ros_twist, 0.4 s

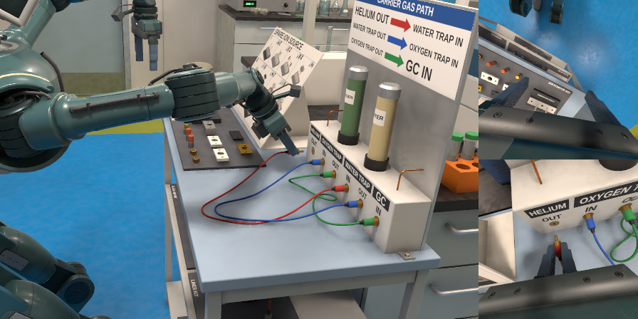R 654 -221 53, 57 -16 -80, -28 -96 -1, 13. L 430 214 189, 0 0 -100, 0 100 0, 110. Base. Camera -19 -1112 512, 46 79 -41, 87 -48 5

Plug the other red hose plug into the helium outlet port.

right_twist: {linear: {x: 0.048, y: -0.018, z: 0.002}, angular: {x: 0.00, y: 0.00, z: -0.02}}
right_gripper: {position: 0.000}
left_twist: {linear: {x: 0.000, y: 0.000, z: 0.000}, angular: {x: 0.00, y: 0.00, z: 0.00}}
left_gripper: {position: 0.110}
cmd_vel: {linear: {x: 0.000, y: 0.000}, angular: {z: 0.000}}
